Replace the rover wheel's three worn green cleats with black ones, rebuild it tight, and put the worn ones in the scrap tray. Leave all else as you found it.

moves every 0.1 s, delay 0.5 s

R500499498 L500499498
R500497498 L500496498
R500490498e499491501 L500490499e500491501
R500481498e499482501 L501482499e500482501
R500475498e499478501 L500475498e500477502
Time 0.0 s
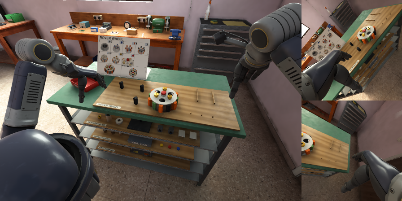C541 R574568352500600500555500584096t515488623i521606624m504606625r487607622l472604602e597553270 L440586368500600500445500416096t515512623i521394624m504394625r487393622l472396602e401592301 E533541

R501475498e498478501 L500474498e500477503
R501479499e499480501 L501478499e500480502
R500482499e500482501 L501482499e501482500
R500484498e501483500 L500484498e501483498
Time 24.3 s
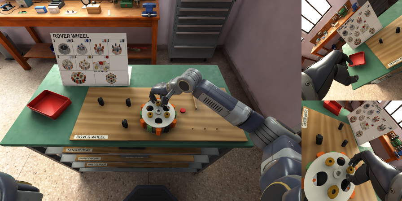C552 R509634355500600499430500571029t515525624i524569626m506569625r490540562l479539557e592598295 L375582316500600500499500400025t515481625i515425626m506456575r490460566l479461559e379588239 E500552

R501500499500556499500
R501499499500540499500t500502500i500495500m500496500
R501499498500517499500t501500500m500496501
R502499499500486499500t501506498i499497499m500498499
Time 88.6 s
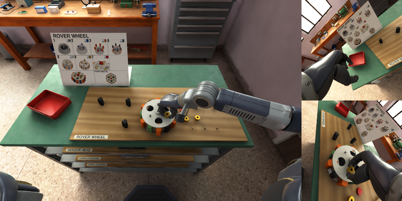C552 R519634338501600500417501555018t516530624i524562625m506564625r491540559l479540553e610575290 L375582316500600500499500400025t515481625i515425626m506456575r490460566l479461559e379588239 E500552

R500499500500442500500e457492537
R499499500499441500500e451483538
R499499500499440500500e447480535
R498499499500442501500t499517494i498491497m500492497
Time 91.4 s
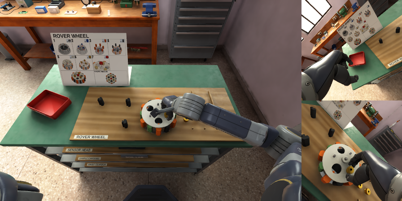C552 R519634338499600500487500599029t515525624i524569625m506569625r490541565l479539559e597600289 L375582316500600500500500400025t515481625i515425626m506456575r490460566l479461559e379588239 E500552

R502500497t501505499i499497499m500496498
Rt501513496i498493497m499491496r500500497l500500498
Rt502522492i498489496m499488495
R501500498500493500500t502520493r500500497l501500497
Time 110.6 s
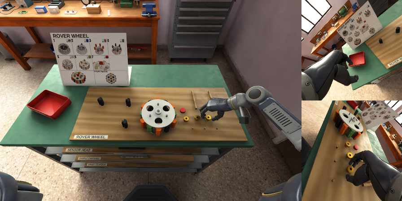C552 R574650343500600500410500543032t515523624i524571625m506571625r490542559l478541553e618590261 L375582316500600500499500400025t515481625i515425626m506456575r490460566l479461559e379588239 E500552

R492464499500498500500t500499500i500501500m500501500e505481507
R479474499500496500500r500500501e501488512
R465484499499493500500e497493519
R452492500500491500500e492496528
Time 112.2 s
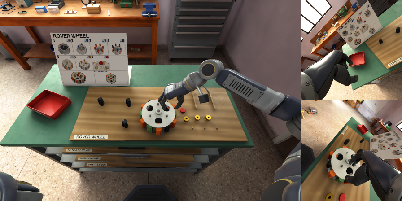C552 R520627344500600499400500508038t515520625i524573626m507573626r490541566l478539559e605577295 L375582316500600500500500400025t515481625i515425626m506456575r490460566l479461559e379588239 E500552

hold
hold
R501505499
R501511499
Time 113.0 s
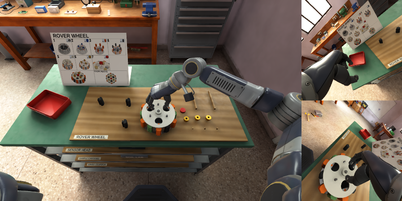C552 R509627344500600499400500501038t515520625i524573626m507573626r490541566l478539559e598578302 L375582316500600500499500400025t515481625i515425626m506456575r490460566l479461559e379588239 E500552

R501505499i500494500m500494500
R501502499t500506500i500494500m500494500
Rt500501500i500494500m500494500
Ri500494500m500494500
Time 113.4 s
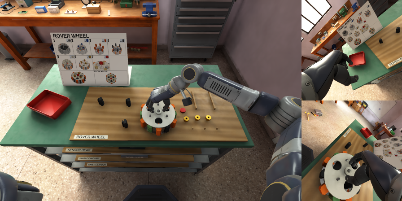C552 R509633344500600499400500501038t515520625i524573626m507573626r490541566l478539559e597581301 L375582316500600500500500400025t515481625i515425626m506456575r490460566l479461559e379588239 E500552

Ri500494500m500494500
Ri500494499m500499499
Rt501511498i499496499m499496498r500500499
Rt501521495i498494498m499493497r500500497l501500498
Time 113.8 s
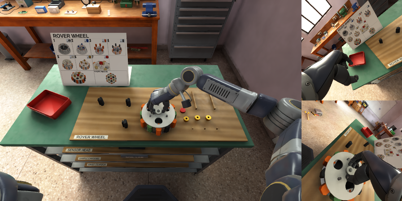C552 R509635344500600499400500501028t515524625i524567626m507567626r490541566l478539559e597582301 L375582316500600500500500400025t515481625i515425626m506456575r490460566l479461559e379588239 E500552

R502501499t502527491i498490496m499490495
Rt502525492m500490496r500500497l501500497
R501500499t502525492i498487496m500488496r500500497
R501495499l500500498
R501489499r500500497l500500498
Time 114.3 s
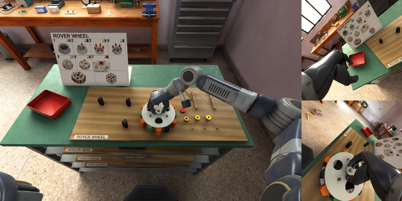C552 R509635344500600499400500501024t515523625i524562626m506563625r490541566l478539559e597582301 L375582316500600500499500400025t515481625i515425626m506456575r490460566l479461559e379588239 E500552

R500483499
R502480499r500501497l500501498
R510483503e505490500
R521488508m499488494r500501497l500501498e508493496
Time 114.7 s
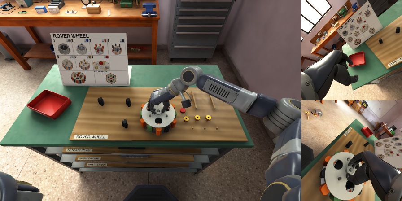C552 R509636344500600499400500501021t515526624i524562625m506563625r490541562l479539556e597582301 L375582316500600500499500400025t515481625i515425626m506456575r490460566l479461559e379588239 E500552

R534494514e512496491
R544498518
R550499521r499501499l500501499
R551499521e509498492
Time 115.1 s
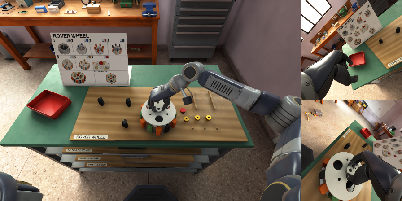C552 R509630344500600499400500501021t515526624i524562626m506563626r490541559l479540554e597580301 L375582316500600500499500400025t515481625i515425626m506456575r490460566l479461559e379588239 E500552

R550499520e507495495
R549498521e503495499
R549498521e500495502
R549499521e498493504
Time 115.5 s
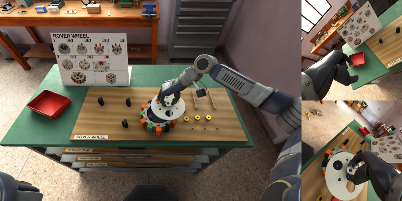C552 R525627351500600499400500501021t515526624i524562626m506563625r490542557l478541552e603578296 L375582316500600500499500400025t515481625i515425626m506456575r490460566l479461559e379588239 E500552

R548500520e495493508
R545502518e492494510
R533508513e490498510
R520515508e490502508
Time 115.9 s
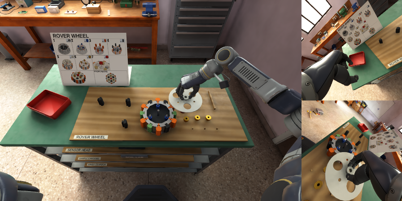C552 R545627359499600499400499501021t515526624i524561626m506563625r490542556l478542551e605577294 L375582316500600500499500400025t515481625i515425626m506456575r490460566l479461559e379588239 E500552

R509523503e491506506
R503527500
R501523499
R500515499
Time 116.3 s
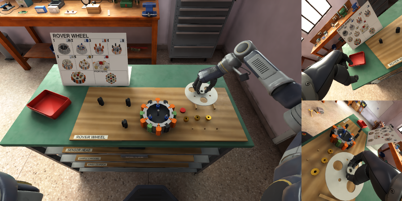C552 R566627368499600499400499501021t515526624i524561626m506563625r490542556l478542551e604574297 L375582315500600500500500400025t515481625i515425626m506456575r490460566l479461559e379588239 E500552

R500507499
hold
hold
R500499499
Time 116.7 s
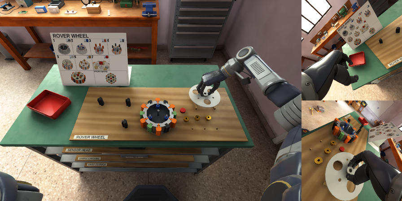C552 R571637371499600499400499501021t515526624i524561626m506563625r490542556l478542551e600577299 L375582315500600500500500400025t515481625i515425626m506456575r490460566l479461559e379588238 E500552

hold
hold
hold
hold
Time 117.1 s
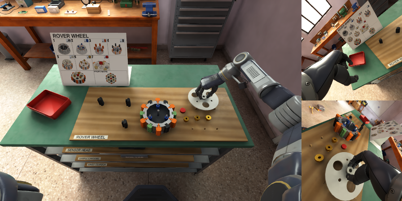C552 R571642371500600499400500501021t515526624i524561626m506563625r490542556l478542551e599579300 L375582315500600500500500400025t515481625i515425626m506456575r490460566l479461559e379588238 E500552

R500498498
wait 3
R500503499 L507502499500503500500
R501508498501500500500 L515505500500507500500
R501510498501500501500 L528509501500513500500
R501509499t501519495i499491497m500491497 L540514502500519500500
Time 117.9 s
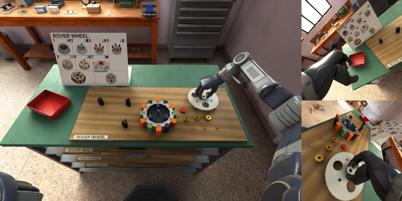C552 R571642371500600499400500501021t515526624i524561626m506563625r490542556l478542551e599579300 L375582315500600500500500400025t515481625i515425626m506456575r490460566l479461559e379588238 E500552

R500505499t500506499i500497499m500497499 L549518503500524500500e507515508
R501501499t500499500i500501500m500501500 L554519504500526500500e508515511
Rt500498500i499502500m500502500 L555520504500527500500e508515513
Rt500497500i499503500m500503500 L555520504500527499500
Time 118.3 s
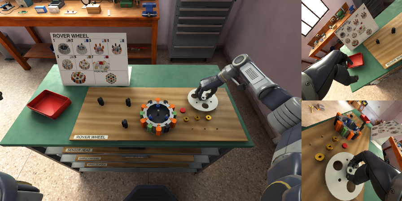C552 R572645371500600500400500501021t515526624i524561626m506563625r490542556l478542551e599580300 L380584316500600500492500400025t515481625i515425626m506456575r490460566l479461559e379589239 E500552

Rt500496500i500504500m500504500 L555519504500527499500e503506513
R500498499t501493500i500511500m500509500r500500503l501498502 L556520503500527499500e501501513
R500494498i500509500r500499504l500499503 L555520503500527500500e504504520
R500489498t501499499i500505499m500504499r500500505l501498506 L555520504501526500500e508507528
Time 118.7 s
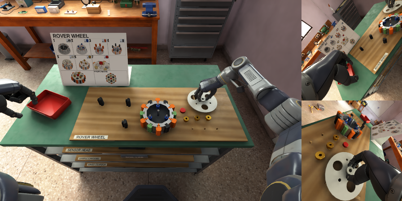C552 R572647371499600500400499501024t514524625i524563626m506564626r490542556l478542551e597582300 L402592318499600500457500410025t515481625i515425626m506456575r490460566l479461559e383596243 E500552

R501485499t500502500r500500504 L555520504501526499500e510507531
R500482499r500500504l500500503 L555520503500527499500e511505534
R500483499r500500502l500500502 L555520503500527499500e513503538
R500488498t500501500r500500502 L555520504501526499500e516501540
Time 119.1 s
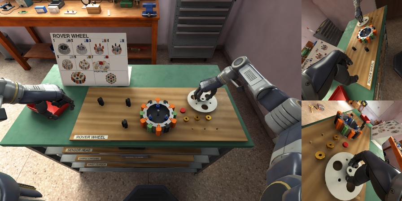C552 R571646371499600500400499501037t515519625i524571626m506571626r490542558l478541552e597582300 L426601319500600499424499435025t515481625i515425626m506456575r490460566l479461559e385599249 E500552

R500493498 L554520504501526500500
R500496499l501500501 L554520504500526500500
Rr500499501 L554520504500527499500
R499499499 L554519503501526499500
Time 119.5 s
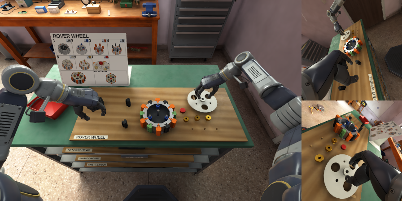C552 R572640371499600500400499501038t515520625i524573625m506573625r490542563l478540558e599579299 L451611321500600499404500472025t515481625i515425626m506456575r490460566l479461559e388601262 E500552

L550518503501524499500
Rr500499501 L543516503501521499500
L530511501501515500500
L517505500500508500500
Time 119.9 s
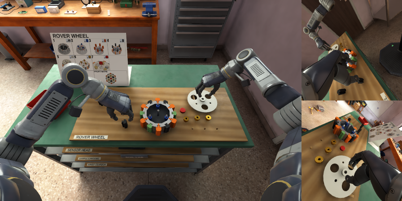C552 R572637371499600500400499501038t515520625i524573625m506573625r490542565l479539559e600578299 L475620323500600499401500512025t515481625i515425626m506456575r490460566l479461559e397601281 E500552

L507502500500504499500
hold
L499500499
hold
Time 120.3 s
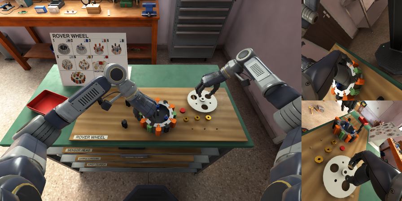C552 R571637371499600500400499501038t515520625i524573625m506573625r490540566l479539559e600578298 L496628325500600500411500546025t515481625i515425626m506456575r490460566l479461559e412599297 E500552

hold
hold
hold
L498500499
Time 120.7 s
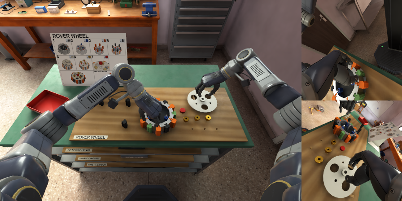C552 R571637371499600500400499501038t515520625i524573625m506573625r490540566l479539559e600578298 L499629325500600500414500551025t515481625i515425626m506456575r490460566l479461559e417598301 E500552

L497500499
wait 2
R499499499
Lt500495500i500504500
L499504500t500494500i500506500
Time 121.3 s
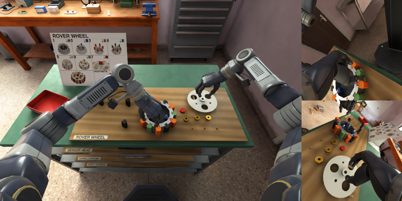C552 R571637371499600500400499501038t515520625i524573625m506573625r490540566l479539559e600578298 L499629325500600500414500551025t515481625i515425626m506456575r490460566l479461559e417599301 E500552

L499509500t500497499i500503499
L498511500t500491498i500509498m500500498r500500499l500500499
L498512500t500497499i500504499m500500499l501500500
L498513499t500491498i501509498m500500498r500500498l500500499
L499514499t501487497i502513497m500500497r500500497l500500497
L499512500t501487497i502513497l501500497
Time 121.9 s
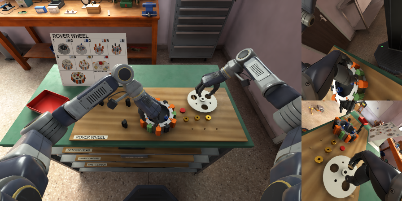C552 R571637371499600500400499501038t515520625i524573625m506573625r490540566l479539559e600578298 L498630325500600500414500551020t515477625i515428626m506456575r490460566l479461559e417599300 E500552

L499510499t499505502i498495502m500500502r500500502l500500502
L498509499t499506503i498495503
L499509500
Lt499505503i499495503
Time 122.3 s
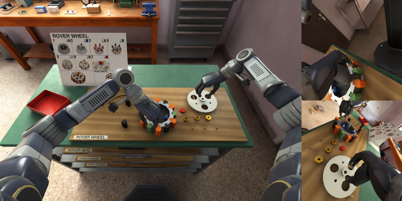C552 R571637371499600500400499501038t515520625i524573625m506573625r490540566l479539559e600578298 L498635326500600500414501551010t515471623i516435624m506456573r490460565l479461559e417602298 E500552

L499510500t499504503i499496503
Lt499503503i499497503
R499499500 Lt499502502i499498502
L498511500t499500502i500500502
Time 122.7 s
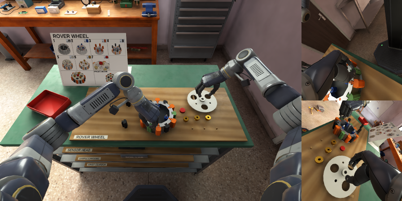C552 R571637371499600500400499501038t515520625i524573625m506573625r490540566l479539559e600578299 L498638326501600500414501550000t516461621i517444622m506457573r490460565l478461559e417603298 E500552

Lt499499501i500501501
L498511500t499506501i499494501
L498507500t499507500i499493500
L498502500
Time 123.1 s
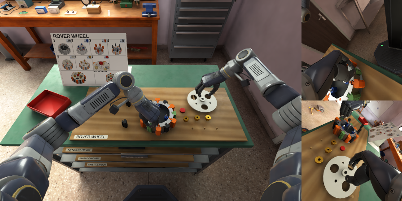C552 R571637371499600500400499501038t515520625i524573625m506573625r490540566l479539559e600578300 L498638326501600500414501551000t516460623i517446624m506456574r490460566l478461560e417603298 E500552

L499497500t498517501i498484501
L499493499t498522501i498479501
L500491498t500512500i499482500
L500491498t501502500i500496500
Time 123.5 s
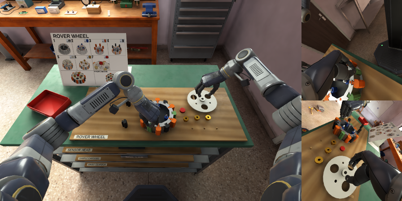C552 R571637371499600500400499501038t515520625i524573625m506573625r490540566l479539559e600578300 L498637326501600500414501551000t516460624i517447625m506456574r490460566l478461560e417603298 E500552

Li500504500
L499498499i500506500
L499499500i500504500
Lt500499500
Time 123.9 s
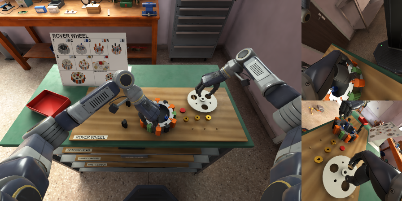C552 R571637371499600500400499501038t515520625i524573625m506573625r490540566l479539559e600578298 L498636326500600500414500551015t514474624i515432625m506456574r490460566l478461560e417602298 E500552

hold
hold
hold
L499504499
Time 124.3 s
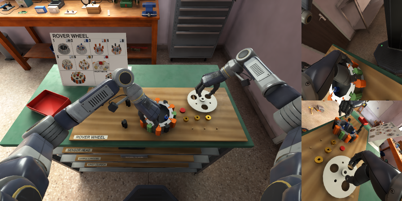C552 R571637371499600500400499501038t515520625i524573625m506573625r490540566l479539559e600578299 L498634326500600500414500551019t515477624i515429625m506456574r490460566l478461560e417601299 E500552

L499508498
L499510498e499500499
L500510499e500500499
L500509499
L500508498
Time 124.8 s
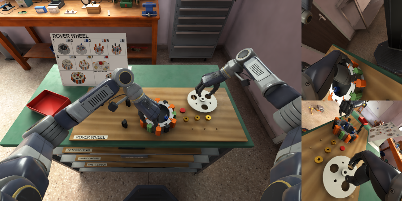C552 R571637371499600500400499501038t515520625i524573625m506573625r490540566l479539559e600578298 L498634326500600500414500551017t515476624i515430625m506456574r490460566l478461560e417601299 E500552

L499505499
hold
hold
hold
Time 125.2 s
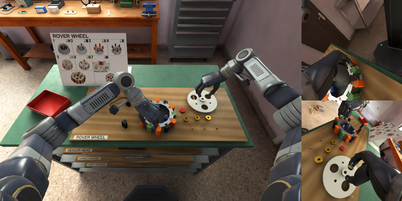C552 R571637371499600500400499501038t515520625i524573625m506573625r490540566l479539559e600578298 L498639326500600500414500551017t515476624i515430625m506456574r490460566l478461560e417602298 E500552

L500500499
Lt500497500i500504500
hold
Lt500496500i500504500
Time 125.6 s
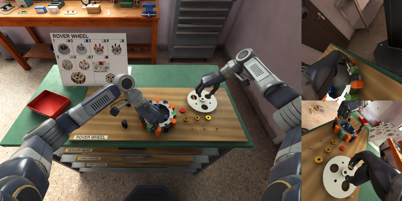C552 R571637371499600500400499501038t515520625i524573625m506573625r490540566l479539559e600578299 L498640326500600500414500551016t515475624i515430625m506456574r490460566l478461560e417603297 E500552

Lt500497500i500504500
Lt499497500i500505500
Lt500501500i500501500
Lt500493498i501507498m500500499r500500499l501500499
Lt501485496i502514495m500500497r500500497l501500497
Lt502480494i503518494
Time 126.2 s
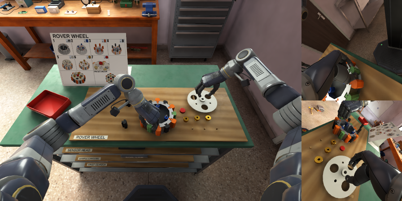C552 R571637371499600500400499501038t515520625i524573625m506573625r490540566l479539559e600578298 L498641326500600500414500551011t515472624i515434625m506456574r490460566l478461560e417603297 E500552

Lm500500497r500500497l501500497
Lt502481494i503518494m500500497r500500497l501499497
Lm500500497
Lm500500497r500500497l500500498
Lm500500497r500499497l500500498
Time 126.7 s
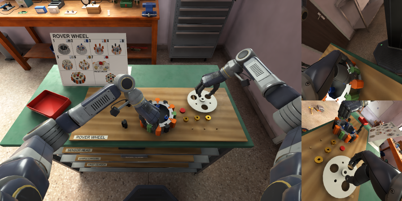C552 R571637371499600500400499501038t515520625i524573625m506573625r490540566l479539559e600578299 L498641326500600500414500551009t515471624i515436625m506456573r490460565l479461559e417603297 E500552

hold
Lm500500497r500499497l500499498
hold
L499496499
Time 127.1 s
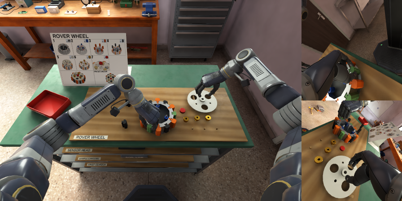C552 R571637371499600500400499501038t515520625i524573625m506573625r490540566l479539559e600578298 L498641326500600500414500551008t515469624i516437625m506456569r490460561l479460555e417603297 E500552

L499489499m500499498r500499499l500499499
L499482499
L499477499
L499475499t503482494r499498499
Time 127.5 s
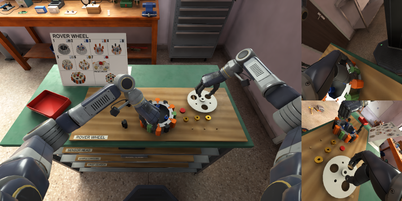C552 R571637371499600500400499501038t515520625i524573625m506573625r490540566l479539559e600578298 L498641326500600500414500551008t515469624i516437625m507456566r490459558l479460553e417603297 E500552

L499475499
L499475498
L500473499e499485511
L493476501500497500500
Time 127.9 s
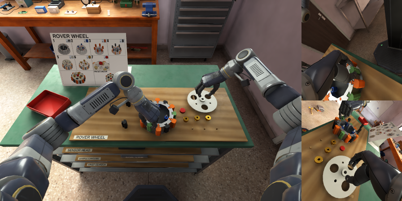C552 R571637371499600500400499501038t515520625i524573625m506573625r490540566l479539559e600578298 L498636326500600500414500551008t515469624i516437625m507455563r490458556l478458551e417602298 E500552

L481482504500491500500
L465489508500482500500
L450496511500473500500
L441500514500469500500e464511460
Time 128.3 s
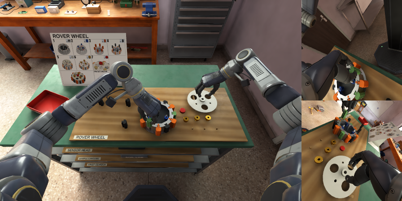C552 R571637371499600500400499501038t515520625i524573625m506573625r490540566l479539559e600578298 L498625326500600500414500551008t516469624i516437625m507455563r489457556l478458551e417598301 E500552

L438501515500468500500e468509459
L439501515500468500500e475509460
L440500515500468501500e481508462
L440500515500468501500e486506466
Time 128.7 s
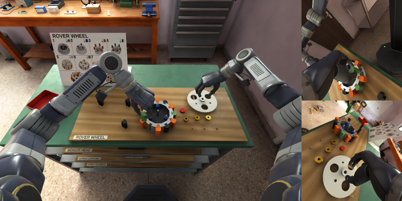C552 R571637371499600500400499501038t515520625i524573625m506573625r490540566l479539559e600578298 L490617328500600500407500537008t516469624i516437625m507455563r489457556l478458551e410596299 E500552

L439501515500468500500e489505470
L439501515500468500500e492504474
L440500515500467501500e494502479
L440500515500467501500e495500483
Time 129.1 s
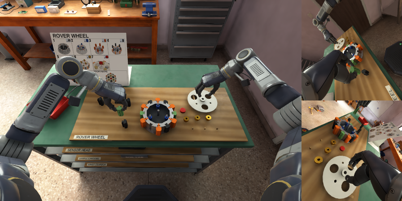C552 R571637371499600500400499501038t515520625i524573625m506573625r490540566l479539559e601578299 L464617335501600500401501489008t516469624i516437625m507455563r489457556l478458551e397601280 E500552

L440501515500468501500e495498487
L440500515500468501500e495497491
L440500515500468501500e496496496
L440500515500468501500e496495499
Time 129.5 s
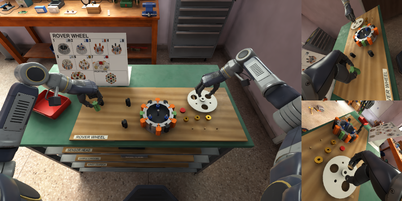C552 R571637371499600500400499501038t515520625i524573625m506573625r490540566l479539559e600578299 L437618342501600500418501443008t516469624i516437625m507455563r489457556l478458551e391603266 E500552

L440500515500468501500e495493503
L440500516501467501500e495491507
L440500516501467501500e495489511
L440500516500468501500e495486516
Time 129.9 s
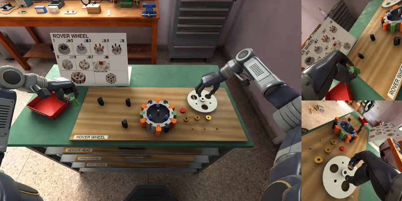C552 R571637371499600500400499501038t515520625i524573625m506573625r490540566l479539559e600578299 L410618349500600500456500410008t516469624i516437625m507455563r489457556l478458551e389603259 E500552

L441500516500468501500e495483521
L446502515500470502500e497483522
L455507512500475502500e500486521
L470511509501483501500
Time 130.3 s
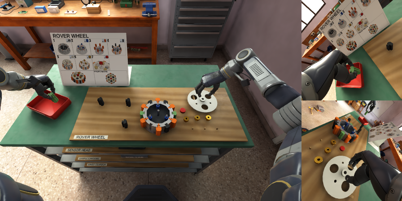C552 R571637371499600500400499501038t515520625i524573625m506573625r490540566l479539559e600578299 L383619356501600500504500400008t516469624i516437625m507455563r489457556l478458551e387600260 E500552

L487512504501492501500
L498510501
L502505500500500501500
L502501500
